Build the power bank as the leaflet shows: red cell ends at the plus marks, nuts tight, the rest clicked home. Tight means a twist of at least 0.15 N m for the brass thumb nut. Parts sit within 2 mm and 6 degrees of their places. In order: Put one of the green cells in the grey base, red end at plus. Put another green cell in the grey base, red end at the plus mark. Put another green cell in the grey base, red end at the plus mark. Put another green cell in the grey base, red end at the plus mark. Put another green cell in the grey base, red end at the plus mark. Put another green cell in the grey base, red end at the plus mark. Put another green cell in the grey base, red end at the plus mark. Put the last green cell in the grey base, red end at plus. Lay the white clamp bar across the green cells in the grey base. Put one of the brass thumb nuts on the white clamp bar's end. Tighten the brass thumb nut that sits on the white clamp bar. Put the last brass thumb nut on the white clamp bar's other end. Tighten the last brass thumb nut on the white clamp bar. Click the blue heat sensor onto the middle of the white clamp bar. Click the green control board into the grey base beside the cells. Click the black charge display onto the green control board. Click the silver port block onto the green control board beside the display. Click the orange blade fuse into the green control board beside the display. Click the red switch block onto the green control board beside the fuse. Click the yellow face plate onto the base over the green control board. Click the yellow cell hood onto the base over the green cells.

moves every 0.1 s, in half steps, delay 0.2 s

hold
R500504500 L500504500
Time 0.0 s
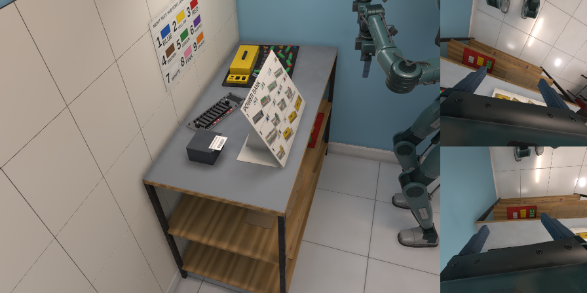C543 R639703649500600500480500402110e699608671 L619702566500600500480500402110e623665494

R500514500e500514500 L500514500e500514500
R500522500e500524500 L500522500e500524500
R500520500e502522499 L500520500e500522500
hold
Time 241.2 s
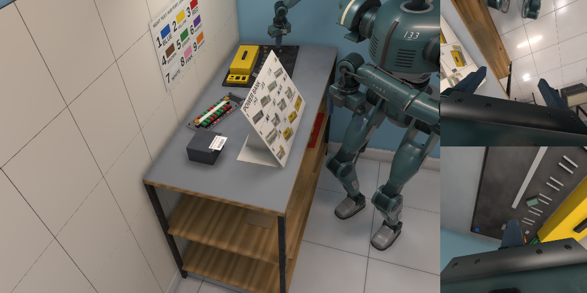C543 R556740703495599515404499471000e617641679 L583705494500600500556500417110e637669446

R593510582512552499500
R567522560509540500500
R536538531504522500500
R511538509
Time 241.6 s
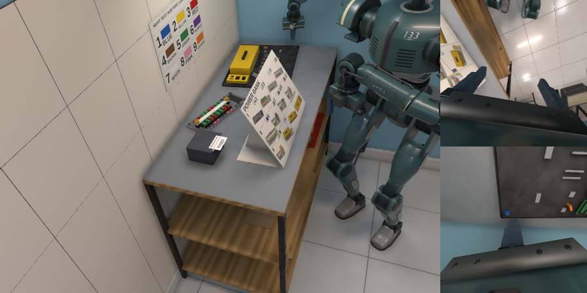C543 R576743721502597523400500509000e622639679 L583705494500600500556500417110e637669446

R501520503
hold
hold
hold
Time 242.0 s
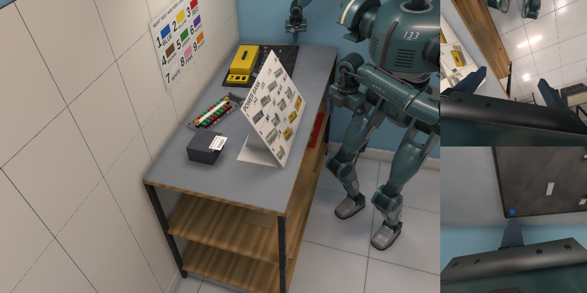C543 R577748722503597524401500512000e620642680 L583705494500600500556500417110e637669446

R498510499
R498518499501502498500
R498522499
R498520499
R500516500
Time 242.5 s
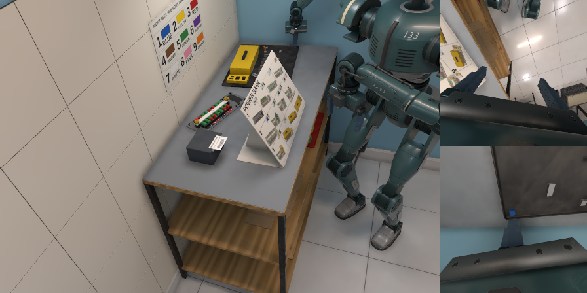C543 R577751722504597524401501512000e618643680 L583705494500600500556500417110e637669446

R500510500
R500508500
R500506500
R500506500
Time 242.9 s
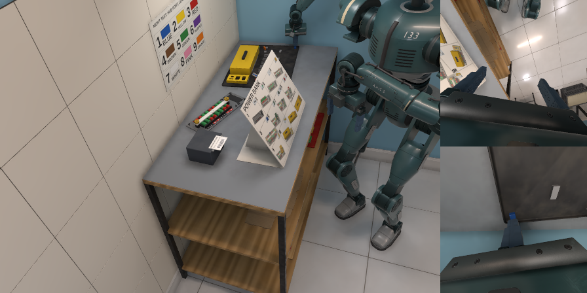C543 R577754722504597524401501512000e617645681 L583705494500600500556500417110e637669446

R500506500
hold
R501504498
R497504497
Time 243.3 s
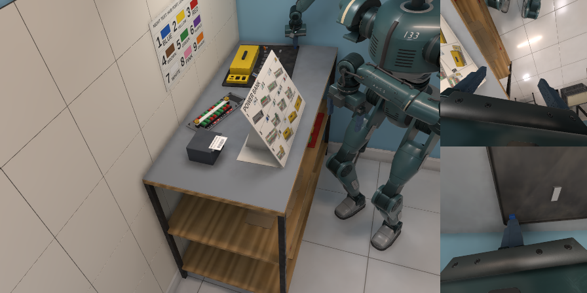C543 R577755722504597524401501512000e616645681 L583705494500600500556500417110e637669446

R493504490
R488504488e500502500
R486504487
R488504488
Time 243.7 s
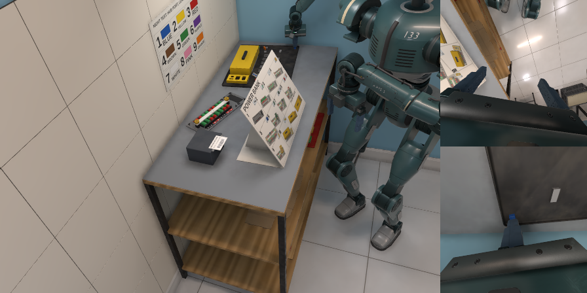C543 R576755721504597524401501513000e616645681 L583705494500600500556500417110e637669446

R488504488
R488504488
R490504489
R492504492
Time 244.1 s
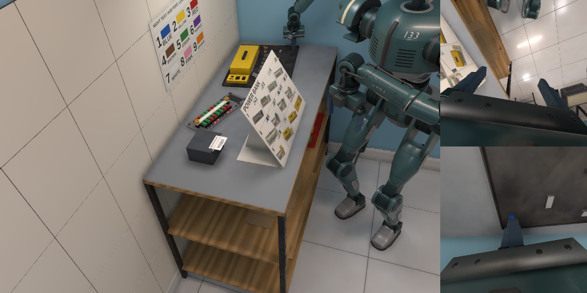C543 R574755718504597524401501513000e615645681 L583705494500600500556500417110e637669446

R495502496
R498496499
R500488500497500501520
R501480498488500503500
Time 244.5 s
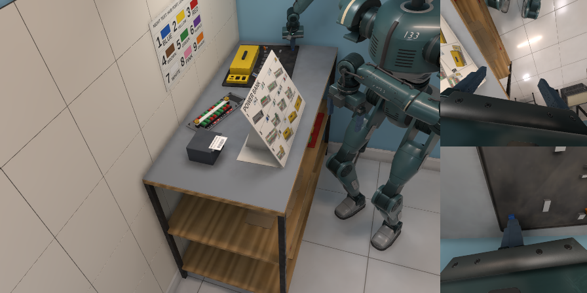C543 R573755717504597524401501512000e614645680 L583705494500600500556500417110e637669446

R499478493474500504500
R500486491468500503500
R500494491468500503500
R499500493481500503500
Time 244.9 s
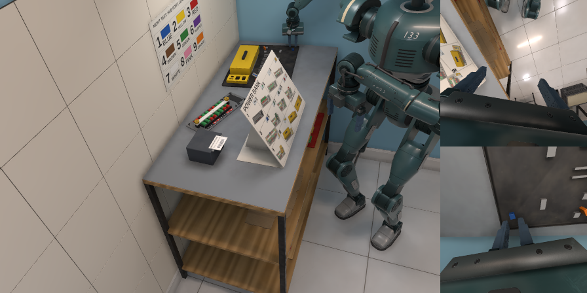C543 R573751716502600509401501512020e621648681 L583705494500600500556500417110e637669446

R499500497493500501500
hold
hold
R501510498500498500500
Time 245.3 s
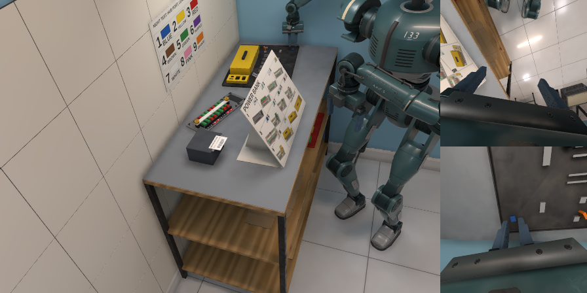C543 R572750715500600500401501512020e623651682 L583705494500600500556500417110e637669446

R501520498
R501522498502498501500
R500518500
R502514501
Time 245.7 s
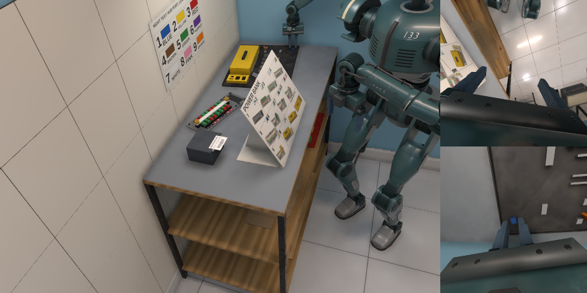C543 R572754715500600500401500511020e622652682 L583705494500600500556500417110e637669446

R502510501
R500508500
R500506500
hold
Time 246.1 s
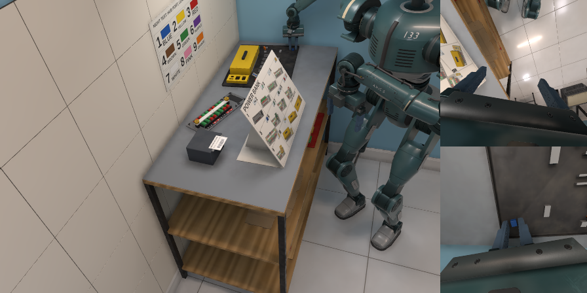C543 R573756715500600500401500511020e621654682 L583705494500600500556500417110e637669446

hold
hold
R500500500500500500487
hold
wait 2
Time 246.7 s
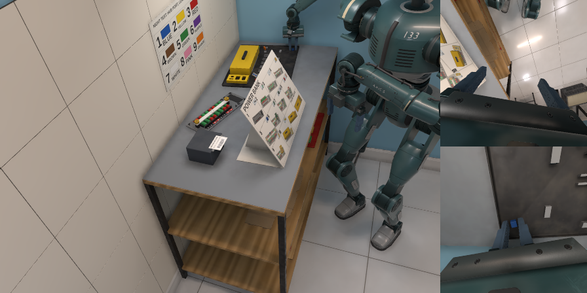C543 R573756715500600500401500511016e621654682 L583705494500600500556500417110e637669446

hold
hold
R500500500500500500504
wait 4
R500474500
R495448498500496500500
R471430492498478499500
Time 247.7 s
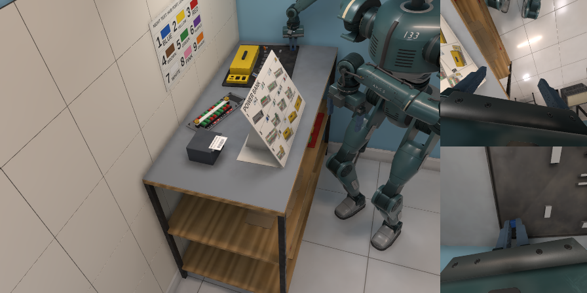C543 R573756715500600500401500511011e622653682 L583705494500600500556500417110e637669446

R438428486498454499500
R409438479500430500500
R391454476500416500500
R389466473498416499500
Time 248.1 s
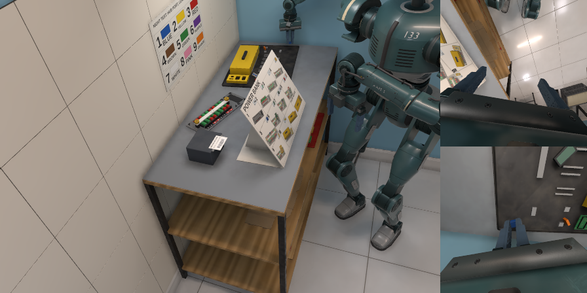C543 R564741713500600500401500488011e619648681 L583705494500600500556500417110e637669446

R403474477500426500500
R423482481500442500500
R444486488500456500500
R468492493500476500500
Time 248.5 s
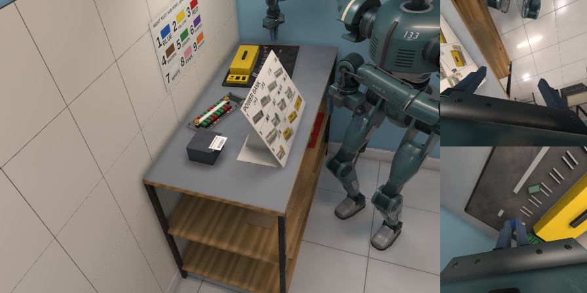C543 R542734708500600500424500435011e606653681 L583705494500600500556500417110e637669446

hold
hold
hold
hold
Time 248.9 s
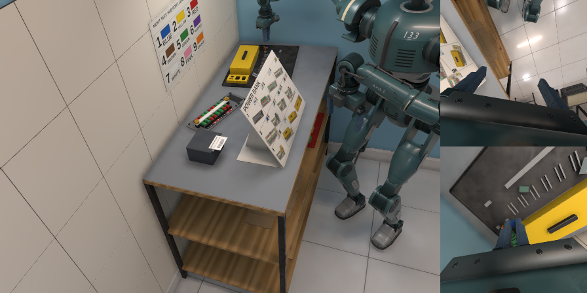C543 R537733707501600500435500424011e603654681 L583705494500600500556500417110e637669446

B501501501
B508505509
B521513522
B532521535
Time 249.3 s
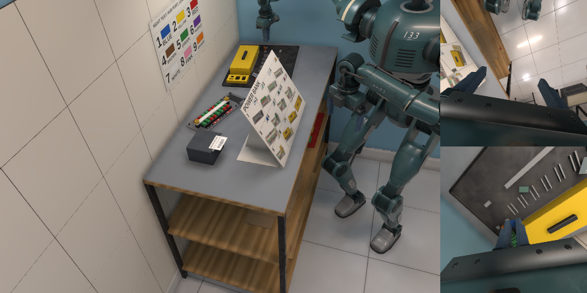C543 R535733705500600499435500424011e602654679 L583705493500600500556500417110e638669444

B537524539
B533521535
B521513522
B509506511
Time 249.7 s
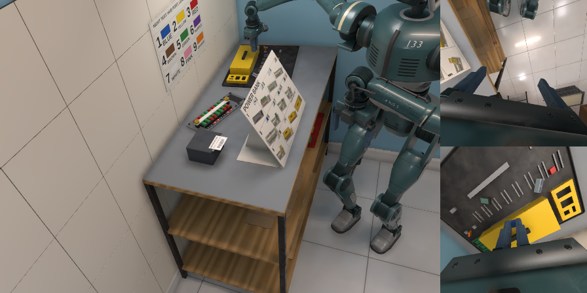C543 R514733674501600500443501418011e583654657 L584706468500600500565500424110e644669427

B513506515
B526512528
B537518539
R497498491503498499500 B539519540
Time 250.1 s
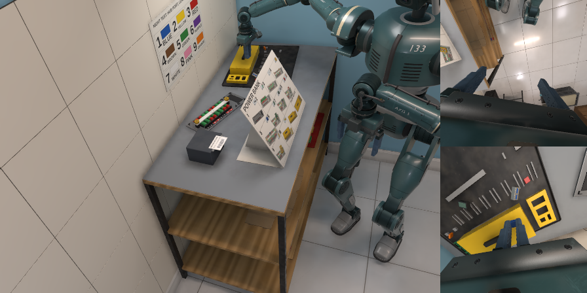C543 R505733661500600499448499415011e574654646 L586705459500600499569500427110e648669420

B531515532
B516508516
hold
hold
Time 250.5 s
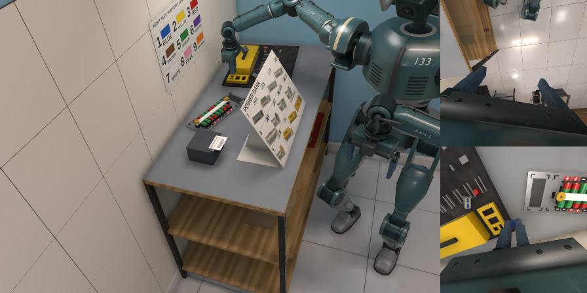C543 R489733632500600501457501410011e560654625 L589706438500600500575500434110e654669406

R500500503
hold
hold
hold
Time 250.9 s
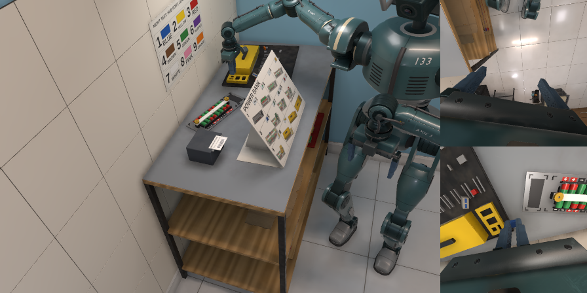C543 R490733633500600500456500410011e560654625 L589705439500600500575500434110e654669407

hold
R488498477500486500500
R475496452500468500500
R460498425500450500500
R449502407500436500500
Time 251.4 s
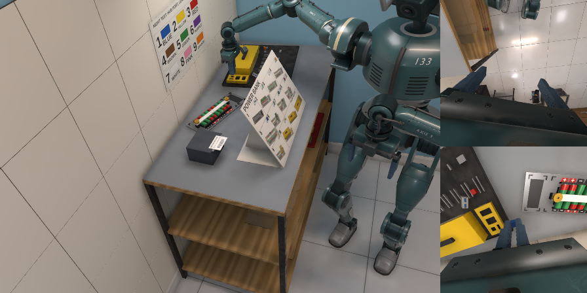C543 R488732630500600500463500407011e558654624 L589705439500600500575500434110e654669407

R441508394500424500500
R438512389500416500500
R438518389500414500500
R440526396500414500500
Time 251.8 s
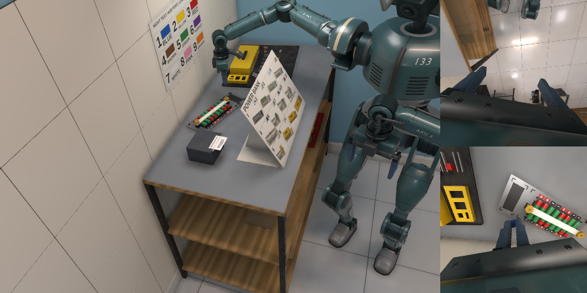C543 R477733610500600500512500401011e547659618 L589705439500600500575500434110e654669407

R447532409500422500500
R458536428500436500500
R474542459499462502500
R490546484
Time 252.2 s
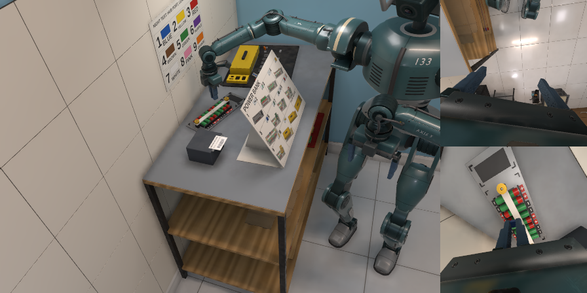C543 R465739589501600500566500425011e534666606 L589705439500600500575500434110e654669407

R498530499
R502510501502500501500
hold
hold
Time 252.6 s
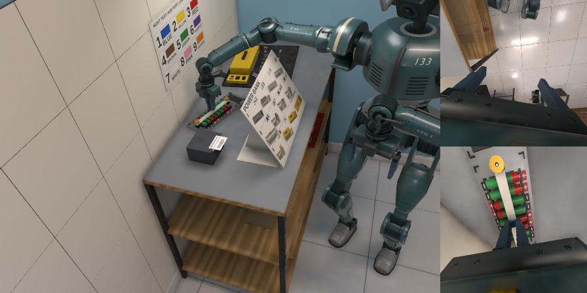C543 R463746585500600500574500433011e532668603 L589705439500600500575500434110e654669407

hold
hold
R499500502
hold
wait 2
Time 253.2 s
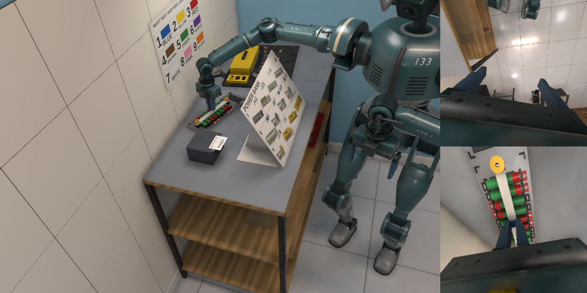C543 R463746585500600500574500433011e532668604 L589705439500600500575500434110e654669407

R503504505496500502500
R507508508493500505500
R503508505
R502508501
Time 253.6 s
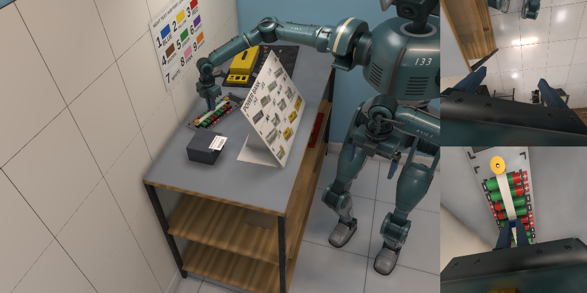C543 R463747586498600498574500433011e533667605 L589705439500600500575500434110e654669407

R500508500
R500508500
R499506502
R499506502
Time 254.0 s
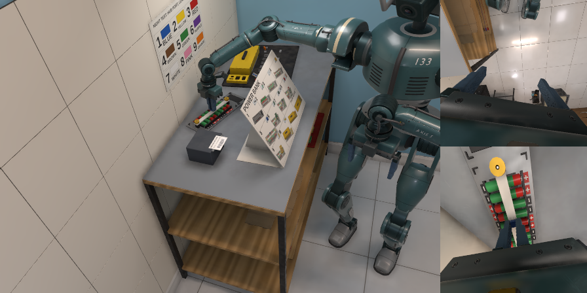C543 R464749586498600497574500433011e533668605 L589705439500600500575500434110e654669407

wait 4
R500508500
R500510500
hold
hold
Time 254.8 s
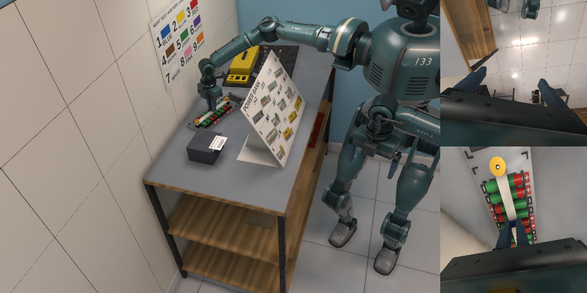C543 R463749586497600497574500433011e533668605 L589705439500600500575500434110e654669407

hold
hold
R500512500
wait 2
R500492500
R503470503498502499500
R511450522497520500500
R523442544500540500500
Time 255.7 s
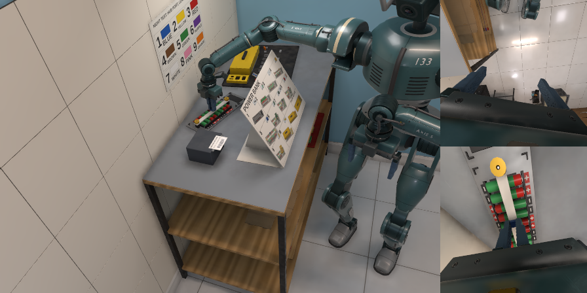C543 R463747587498600497574500433011e534667606 L589705439500600500575500434110e654669407

R529452559500552500500
R531470561500554500500e541478538
R529482554500548500500
R521488540498538499500
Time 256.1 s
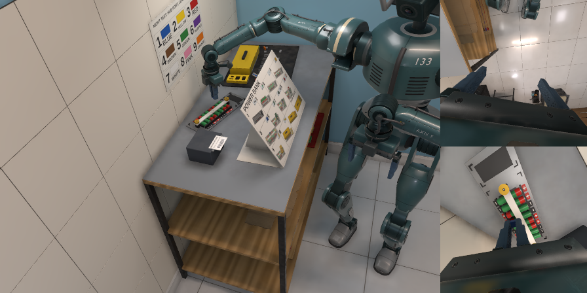C543 R469737598496600498547500412011e542661614 L589705439500600500575500434110e654669407

R511494524500522497500
hold
hold
hold
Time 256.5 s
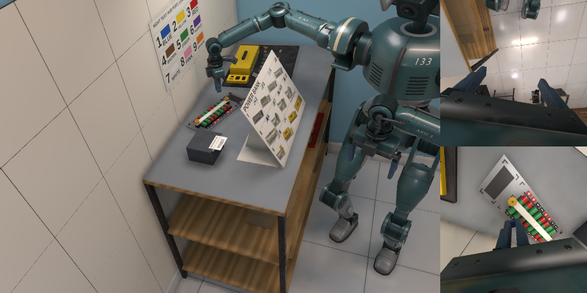C543 R472735603497600498530499405011e545660616 L589705439500600500575500434110e654669407

B499499499
B491496491
B477490477
R502500504499500502500 B464485465
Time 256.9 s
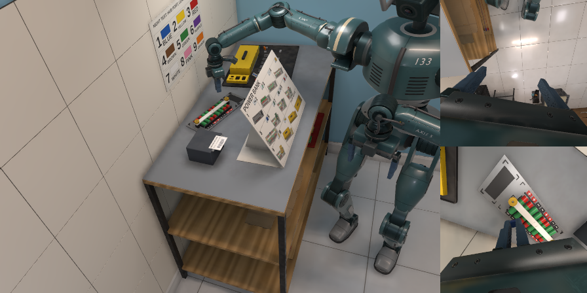C543 R473735606497600499530500405011e546660618 L588706440500600500575500433110e653669408

B460484461
B464486465
B478491478
B489495489
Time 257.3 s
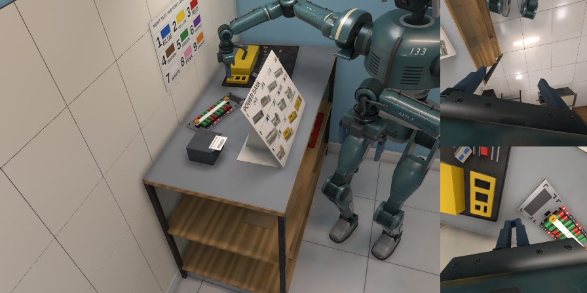C543 R488735640496600498520499402011e563659644 L586705463500600500567500426110e646669423

B488492486
B476485473
B464479461
B462478460
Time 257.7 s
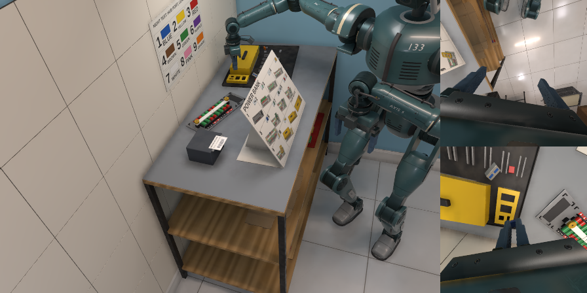C543 R496735654496600500514500401011e571660656 L584706473500600501563500422110e643669431

B470482468
B485491484
hold
hold
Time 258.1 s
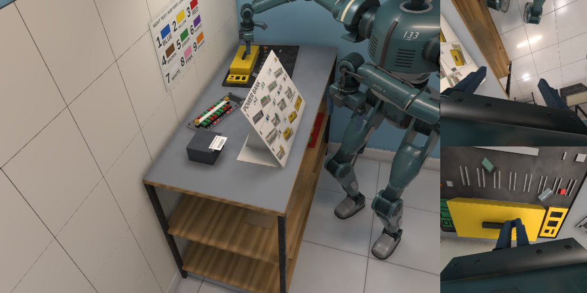C543 R512735684496600498505499400011e586659677 L583705495500600499555500417110e637669446

hold
hold
hold
hold
